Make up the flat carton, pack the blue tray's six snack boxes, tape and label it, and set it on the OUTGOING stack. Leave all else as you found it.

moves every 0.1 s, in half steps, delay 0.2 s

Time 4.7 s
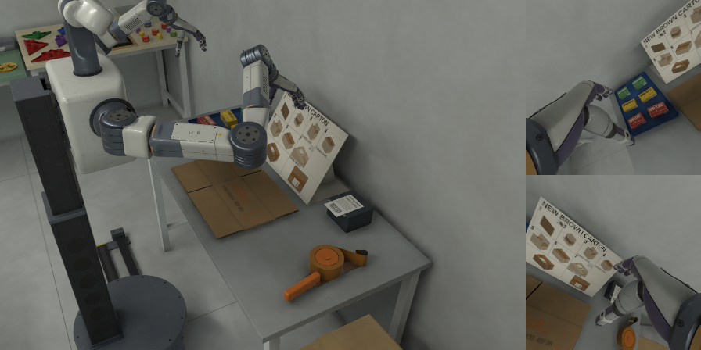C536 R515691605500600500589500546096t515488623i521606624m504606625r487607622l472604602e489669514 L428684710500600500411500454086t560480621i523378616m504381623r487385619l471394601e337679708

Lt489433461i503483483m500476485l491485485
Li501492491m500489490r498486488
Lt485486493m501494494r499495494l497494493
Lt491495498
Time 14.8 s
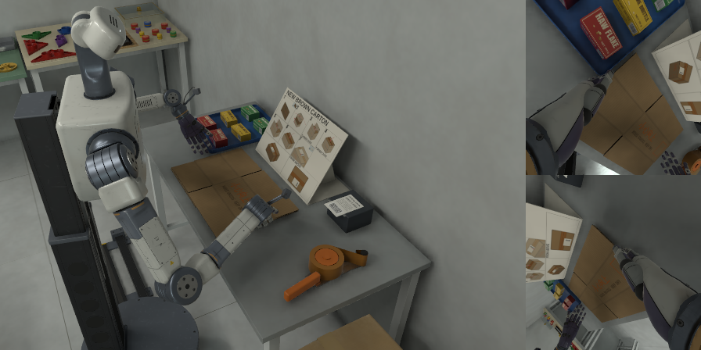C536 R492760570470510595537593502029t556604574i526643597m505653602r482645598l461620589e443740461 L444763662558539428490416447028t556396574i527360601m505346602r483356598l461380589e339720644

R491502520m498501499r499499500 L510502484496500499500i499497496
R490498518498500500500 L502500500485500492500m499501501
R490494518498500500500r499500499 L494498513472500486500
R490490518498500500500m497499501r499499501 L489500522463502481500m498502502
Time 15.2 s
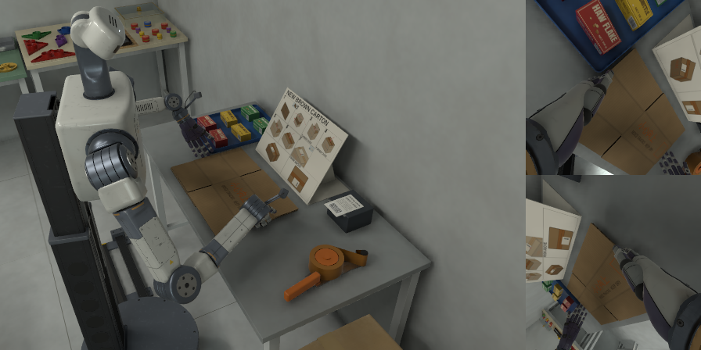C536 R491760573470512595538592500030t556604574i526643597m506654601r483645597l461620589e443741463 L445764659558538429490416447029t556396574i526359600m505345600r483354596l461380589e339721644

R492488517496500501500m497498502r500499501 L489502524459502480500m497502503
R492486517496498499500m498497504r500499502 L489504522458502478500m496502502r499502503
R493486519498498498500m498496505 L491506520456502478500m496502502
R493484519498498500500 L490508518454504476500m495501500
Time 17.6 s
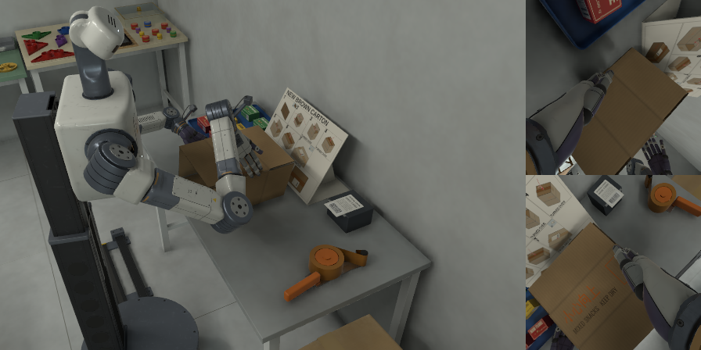C536 R475724601485569570563562453028t556604574i526644597m505650606r484641601l461621588e476713509 L448759653561475425461408499029t556396574i527357597m501347603r480356598l461379588e348735633

R445526595520498513500m499494504r501507493e506458544 L483500507487492482500
R448546587518500510500m500496503r501508492e492478542 L479502507489490483500m500502502r500501501
R458554573517500506500m500499501e478508532 L483504507494490487500m502501501r501500500
R482532513521500495500m501501499e493528479 L493500493509488491500m503501501
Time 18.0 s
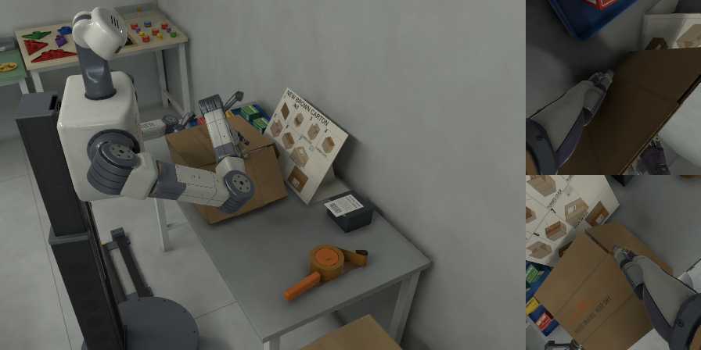C536 R463731625478557579557574463023t556604574i526643597m501640614r482643600l461621588e476706519 L446760653561459432450414507027t556396574i527357597m496351606r477359602l461379588e349738627

R499498452530498485500m499497503r500501499e512538419 L500492474521486493500m503502502r502501501
R510480416538496480500m498496504e503564382 L502488461527484492500m504502502r503500500
R516474405537498478500m499499501e477586372 L498488462527484494500m504501501
R518478406535498477500m500503498e457590375 L497490466530484496500m504500500r503498498
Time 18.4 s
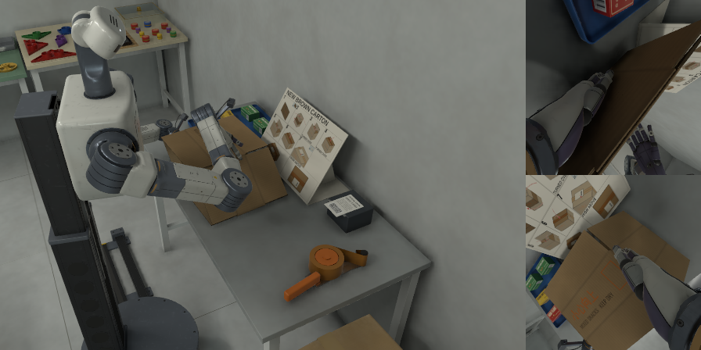C536 R462733623482547586563573474026t556604574i526643597m503647608r483645597l461621588e476713508 L445760651565464433446416494028t556396574i527357597m499349604r479358600l461379588e345738619

R518484414531498475500m501505495e448578378 L496492470532486495500m505500499r501498498
R514502429525498476500m501505495e442564393 L496492472535490493500m504498498l500498497e471492456
R510520444521498477500m501503496e438552408 L498492472537494492500m501498498e466480475
R505534455515496478500l500502497e436546421 L498492472539498492500m499498498e464478487
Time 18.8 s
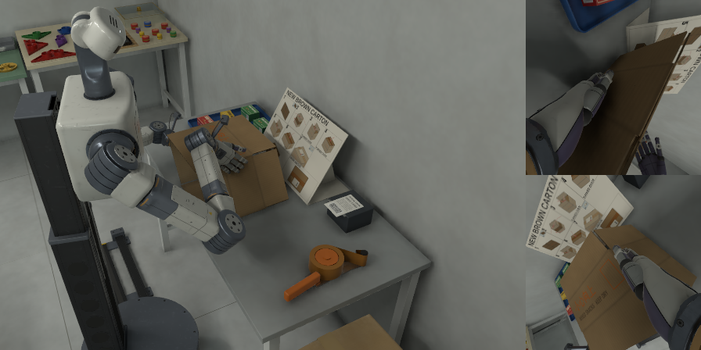C536 R465729605486529595575565491028t556604574i526644597m504651605r482645597l461621588e467729484 L444758644571476434445422470028t556396574i527357597m504349604r482356598l460379588e339737608

R502540461513494480500e435540427 L498492472540498494500e464474491
R503540463513494480500e435532431 L498492472540498494500e466476489
R503542463513496480500l499502497 L496490472537500492500e469474493
R502542461511496480500 L496492470537500492500e470476490
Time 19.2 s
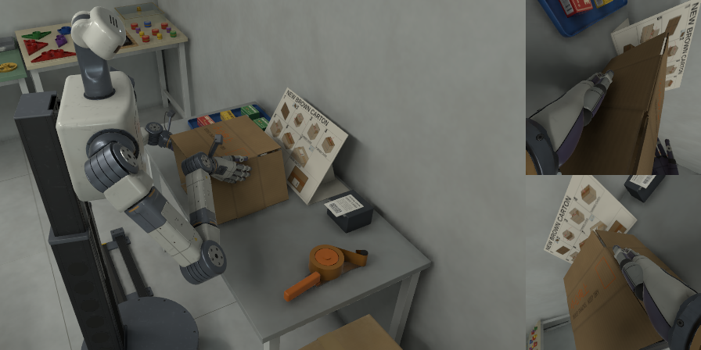C536 R466735596486521597584554501029t556604574i526643597m504653602r482645597l461621588e454737469 L444757638572492431442437448029t556396574i527357597m504347602r482356598l461379588e331733606

R501542465511494480500 L500492470538498494500e471474492
R497544478512494482500 L506490459536498495500e472476490
R491542493510496484500e443522484 L513486452529500494500e476476500
R490526501l499502498e455520499 L511490466516500496500i500501501e484486504
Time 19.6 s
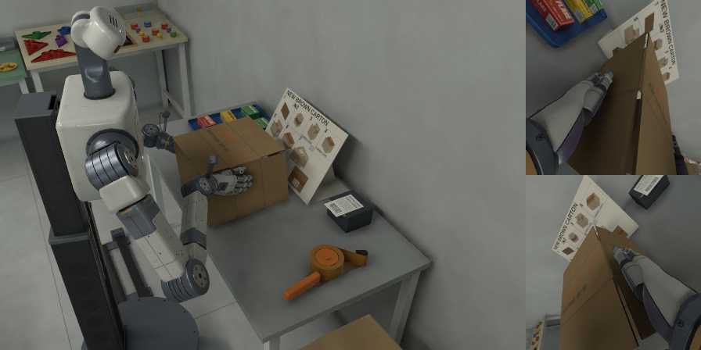C536 R466745588484514598592539509029t556604574i526643597m504653602r482645597l461621588e445738458 L444755631572509431440459432029t556396574i527356596m504346601r482356598l461379588e325727604

Rm499499502l498501498 L507496481i500501502
Rm498499502 Lt500501502i500503505m501502503l499498498
R495504507m498498503r498497503 Ll499498497
Ri500499502m498497504r498497504l497500499 Li500504505m502503504l499498497
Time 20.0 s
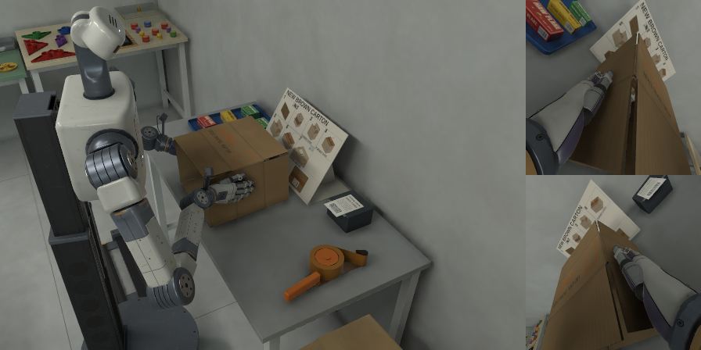C536 R465748588486514598594533509031t556604574i527644596m506656599r484647595l462623585e439741457 L445754627574514434441465427031t555395573i526354593m503344599r482354596l461379588e323725604

R499484508501496510500r497496504l497500498 L507480493497506505500t501502502i501505505m502504505
R506448511497496519500r497496505 L511446494492506511500i501505505m502504505r501502502
R514422514492496527500i499496504m498497503r498495505l498500498 L517422493487506520500m501505506e486462583
R518418515489496532500i500496504m500497503l499500498 L521420495482504527500i500504505
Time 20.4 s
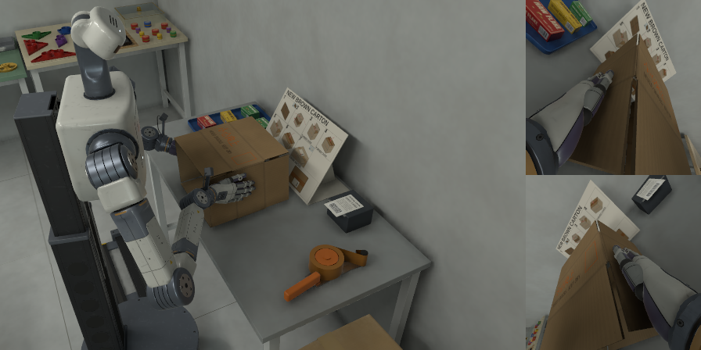C536 R466746588486515598593536508032t556604574i527645596m504656599r482647595l460623585e443739458 L445752627573515433442463428032t556396575i527355594m504344599r482354596l460379588e321722610

R523424517487494536500m500497503r500495505l499501497e601446538 L527426494480504531500t500500501r500502503
R525432519485494537500i501499501m501495505r501495505l500502496e595442541 L532434495478504532500i500505506
R531434518485494537500l500502495e587436540 L536436497478504532500t499500501
R533440517485492535500m501495506l501502495e574436538 L540440498478504532500i499506506m501505506
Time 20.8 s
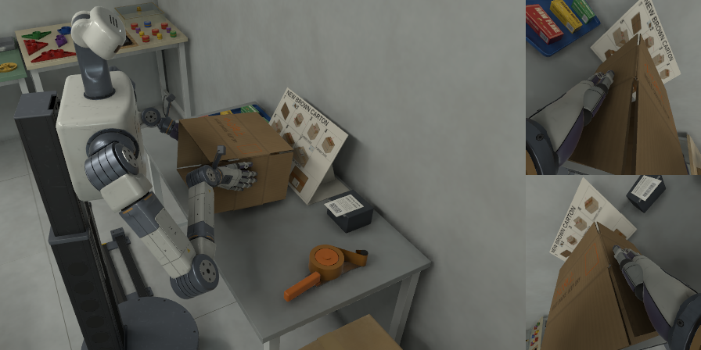C536 R472731589483522596583555502030t556604574i526643597m503655600r481646596l458623585e462729464 L449737628570522432451445432032t556396575i527355595m505345600r483355597l460379588e324720624

R537446517487492534500i501499501m501495506r501495506l500503494e566440535 L542448496478504532500t500501501i499506506r499501501
R541452516487492536500m501495506l501503494e556444536 L546452495478504532500t500500501i499506506
R543460518487494536500i501499501m501494507l500503493e546448536 L548458495478504532500i499506507m501504504
R543462518487494536500r501494507l500501498 L550460497478502532500
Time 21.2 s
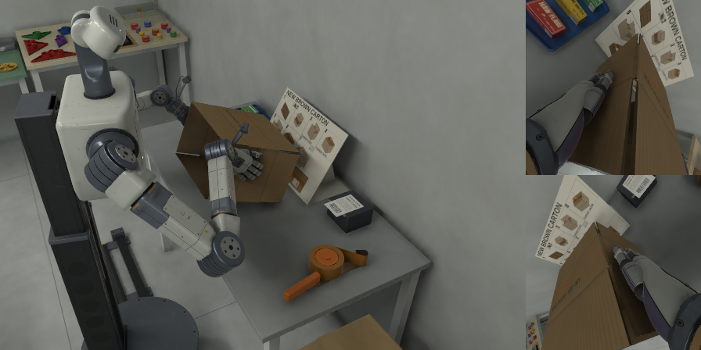C536 R480721590477529593568573494030t556604574i527644597m504655600r482647595l459625583e476717471 L456726628565528429467427441031t556396575i527356595m505346601r482356598l460379588e339718646

R545468518487494536500m501493508l500499501 L552466496476502532500t501501500m501505505
R545476518487492536500m501492508r501493508 L552474496476502532500t500500501m501506506
R543482518487494536500m501492509r501493509l500499502 L552480496476502532500i499507508
R543486520487494536500r501492509l500499501 L552482498476502532500t499500501
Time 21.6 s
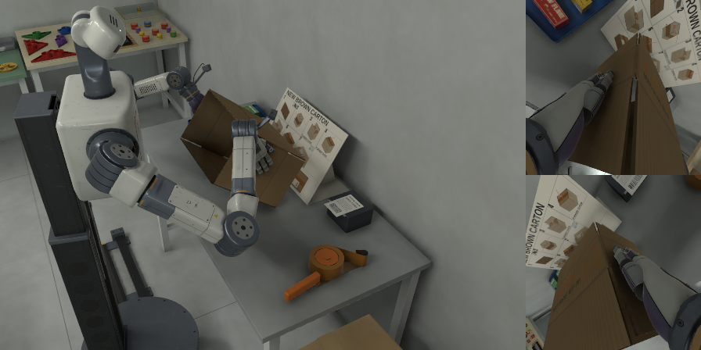C536 R491715592469534589549586484031t556604574i527644596m504655600r482647595l460625583e483707478 L465719629558533426486414451031t556396574i527355595m505346601r482355598l460379588e358707666

R542492522487496536500m501492509r501492509 L549488501476502530500m500506507
R540498522489496536500r501493508l500499500 L547496503476500530500e584486520
R536506523489496536500m501492509r501492508l500498501 L547502503476500530500r501500500e587524501
R537512521489496536500i499501500l500498502 L549504501474500530500m501506507r500500499e591544489
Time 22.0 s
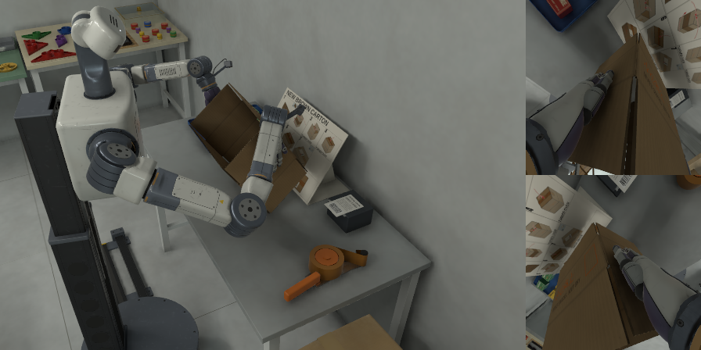C536 R502714593459537583529592473030t556604574i527643597m505654601r483646596l460624584e487700489 L474717630551537422507408462030t556396574i527356596m504346601r482356598l460379588e375694676

R535516521487498534500r500492508 L547510501474500530500i500507508r500499499
R530524522487500536500m500494507r500492508 L542520500474500530500
R522530525487500536500i500500499m500494506l500498502 L538524500476500528500i499508508m501505505
R518532524489500532500i500499500m500493507e490460580 L535526501477500526500m500506506
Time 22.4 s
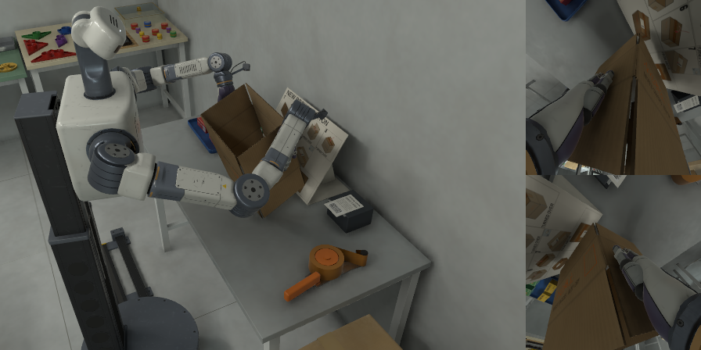C536 R512718595449537578505592460030t556604574i527644597m505654602r483645597l460622585e488693502 L483720632542537417532409476030t556396574i527356596m505346602r482355597l460379588e392701673

R513530522490500530500m500493506r499492508e484450585 L530526500479500521500m500505505
R505532518497500521500l500498502e485466565 L521530495484498515500m500506506
R496534517502502512500i500501500m500493506e486490541 L511534492489498506500
R492522513m500493507r500493508l501499502e494504513 L507524491i499508508
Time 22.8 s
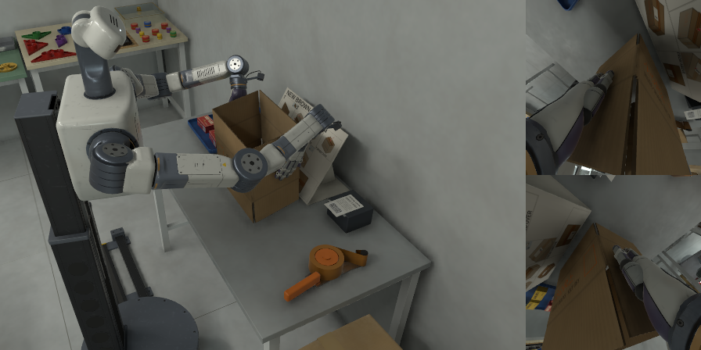C536 R517725597442535574490587451029t556604574i527643597m505653602r483645597l460622586e485684518 L488725633536535414547413484030t556396574i527356596m504347602r482355597l460379587e403705670

R490504514m500492508
Ri500500499m500492508
Ri500501498l500501499
Rm501493507
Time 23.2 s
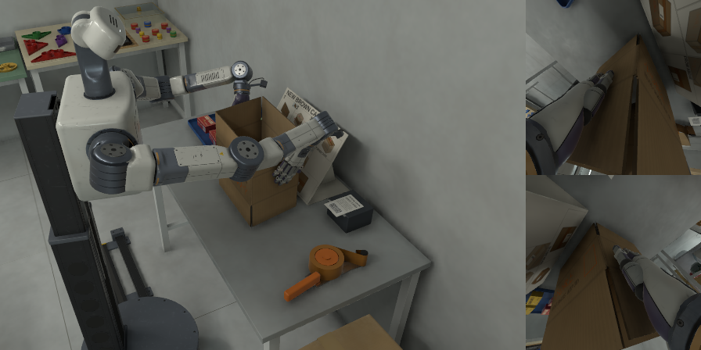C536 R517729597441535573488586450029t556604574i527644597m504652603r482644599l460621587e485684520 L488729633535535413549414485030t556396574i527356596m504347602r482355597l460379587e403706669

R497496505i500501498r501494506l500502498 L500496500
R510496484l500501499e510502474 L487496520
R523498464m501494506e515494463 L476498540
R529496451r501496504e518488461 L469498553m500501502
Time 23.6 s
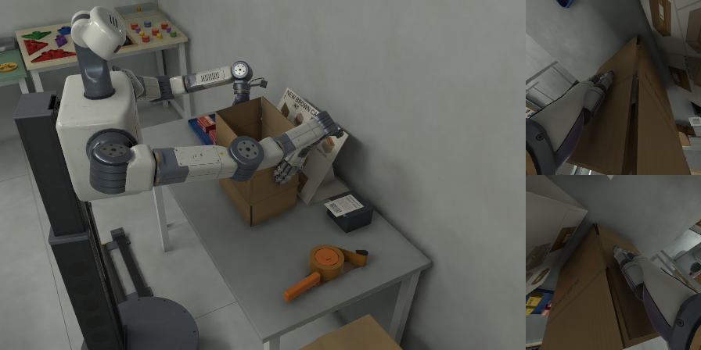C536 R517729596441535573488586450027t556604574i526642599m504650605r482642601l460623585e485684519 L487729634535535413549414485028t555396575i527358598m504349604r482355597l460379587e401706670

R526496454m500505495r500505495e516490471 L473498549t500500499i500496496m500496496
R514498474m500507494r500507493e508494483 Li501494494m500495495
Rm500506494 L497500507i501494494
Rm500503497 Lm500498498
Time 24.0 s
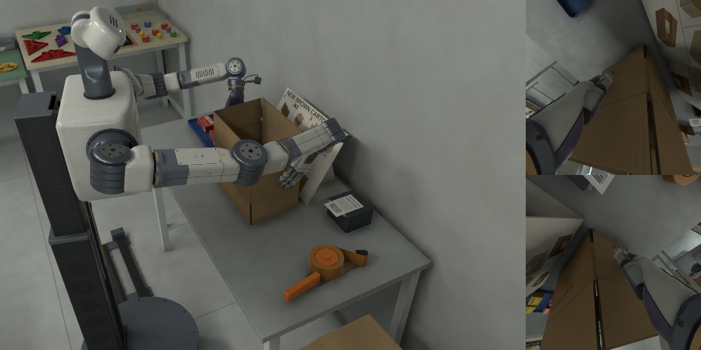C536 R522729587442532575487587453026t556604574i526641600m505648607r483641602l460623585e488682513 L482729643536532413548413488026t555396575i526361602m504349605r482355597l460379587e396703672

Rr500501499 L500500502
hold
Rr500500499
R503494493507492493500 L505492507505510491500l500498497
R507486481523480478500 L520478523514530472500
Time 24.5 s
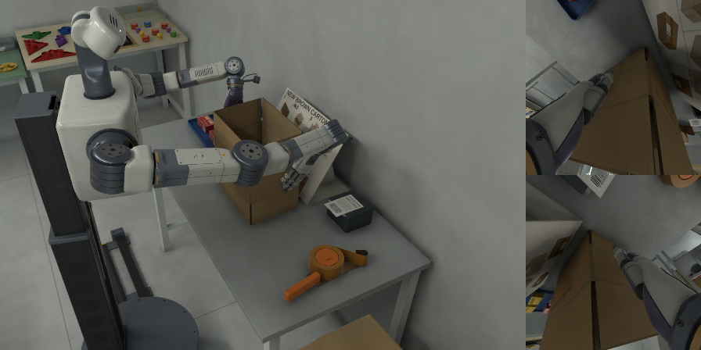C536 R522729587442532575487587453028t556604574i526641600m505653602r483645598l460623585e488682512 L482729644536532413548413488030t555396574i527357597m504346602r482355597l460378587e396703672

R511478468537468466500 L529462534524548456500
R514476459541464462500 L534454535527556451500e535474505
R512474460541464460500 L535450531527558451500e534462509
R508474460538464458500 L535444529529560451500e533462507
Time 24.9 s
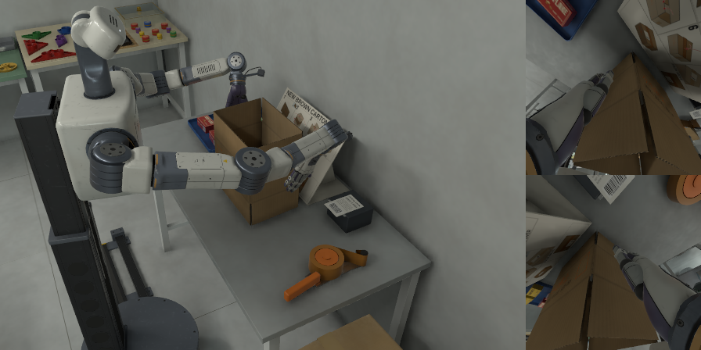C536 R524725582434529569513595472028t556604574i526641600m505653602r483645597l460623585e491683498 L486723649519537409518408466030t555396574i527357597m504346602r482355597l461379587e401700672

R507474465536464458500 L533436521527558451500
R507476463536462456500 L536428509525558452500
R505478463536464456500 L537420492521558450500
R502480461534464455500 L538410472518558447500
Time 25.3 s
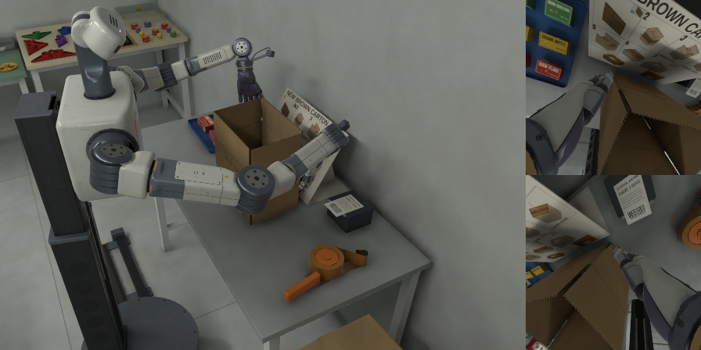C536 R525720574426534559545589505028t556604574i526641600m505653602r483645597l460623585e492685483 L493710654497551414469418452030t555396574i527357597m504346602r482355597l461379587e409693673

R502478461533466453500e490510435 L537410452514558447500
R498478462533466453500e489508437 L537418434513560450500
R496478460531466453500 L535436424513562452500
R496478456531468451500 L535454424516564455500
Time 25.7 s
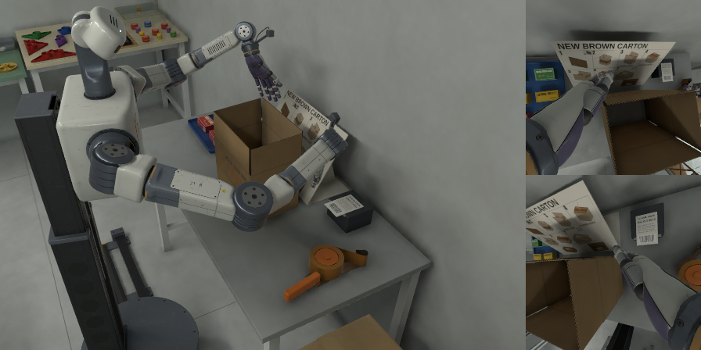C536 R526717566426544550564569534028t556604574i526641600m505653602r483645597l460623585e489688470 L499695648485563424429439464030t555396574i527357597m504346602r482355597l461379587e418690671

R495478454531468449500 L534474428518566461500
R493474453531468449500 L531486435521570465500
R490472449529470447500 L528498441521570467500
R490470445526472446500 L527508450522570468500
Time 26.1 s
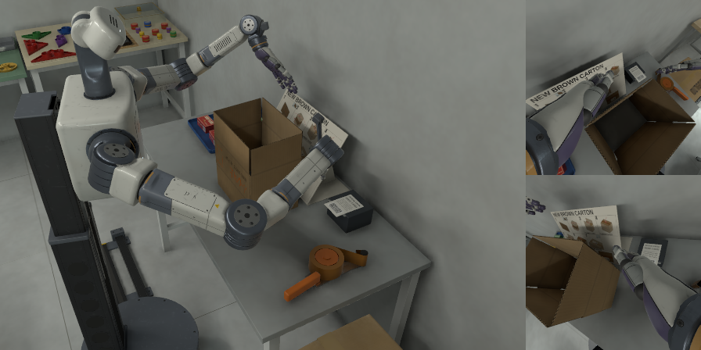C536 R525713557433560545571533562028t556604574i526641600m505653602r483645597l460623585e485692458 L506687633474577442406467498030t555396574i527357597m504346602r482355597l461379587e429689665

R490468443524474444500 L524514456522570470500
R488464443522474444500 L522518460522570472500
R487462439522476442500 L523522462520572473500
R489460437520476441500e459502439 L523526464520572473500
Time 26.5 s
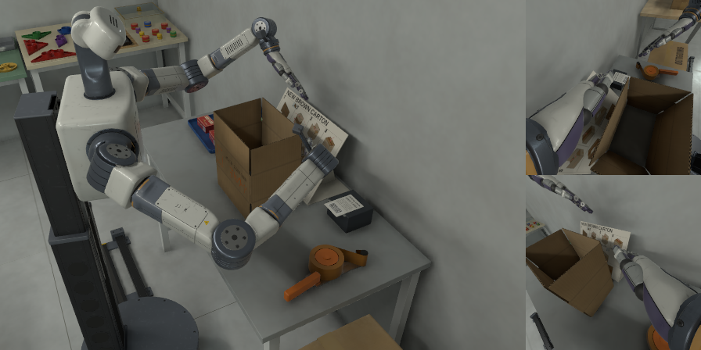C536 R523706544454576546560488579028t556604574i526641600m505653602r483645597l460623585e478695445 L511690623470592474414486548030t555396574i527357597m504346602r482355597l461378587e439688658

R488458435518478441500 L522526468518572473500
R486454435518478441500 L518526471518574473500
R484454434515480439500 L518530471516576473500
R484454434515480437500 L518530473515574476500
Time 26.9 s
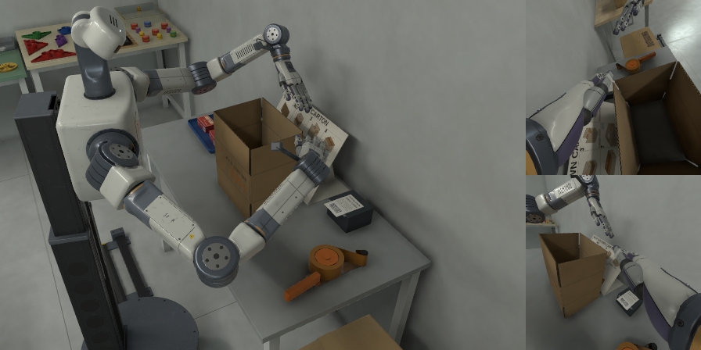C536 R522698533478584550539460583028t556604574i526641600m505653602r483645597l460623585e469695433 L516695618479598496441491580030t555396574i527357597m504346602r482355597l461378587e446686651

R488462445510484448500 L515526480511562480500
R494482471506492473500 L508512489506532489500
Rr500500501
L501500504500500500500
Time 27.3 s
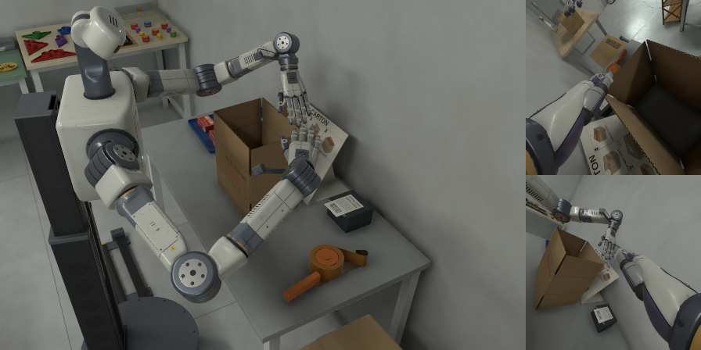C536 R520689520506582557508443581028t556604574i526641600m505653602r483645597l460623585e461696426 L520700613498599512484488598030t555396574i527357597m504346602r482355597l461378587e450686646

hold
R500500500
Rr500500499
B500499506
